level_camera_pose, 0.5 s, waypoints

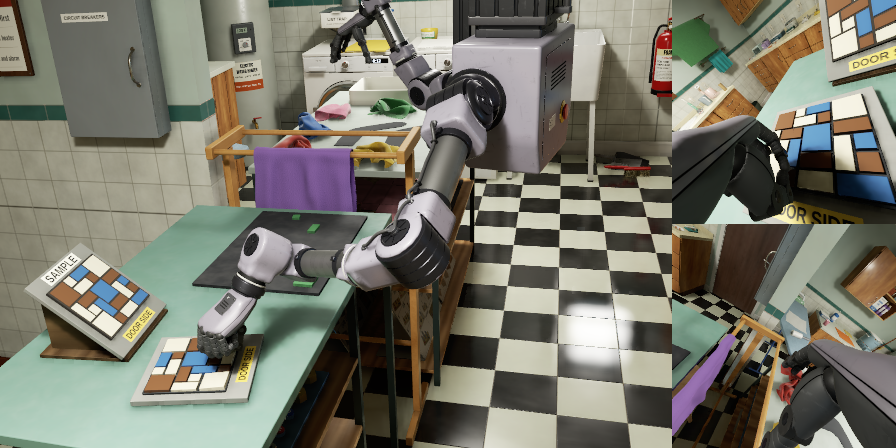R 18 381 2144, 0 100 0, -88 0 48, 96, tips 15 -12 123, 26 105 124, 5 106 125, -16 106 122, -40 102 103. L -264 742 1145, 0 100 0, 84 1 55, 0, tips 15 -40 108, 21 -50 109, 5 -44 68, -12 -42 60, -27 -38 55. Base. Camera 783, -3 39 92, 100 7 0
R505595786500600500412500548096t500500500i500500500m500500500r500500500l500500500 L434685536500600500584501555000t500500500i500500500m500500500r500500500l500500500 B500500500

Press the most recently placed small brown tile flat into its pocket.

L436685532499600500561500579000t501498499i500501499
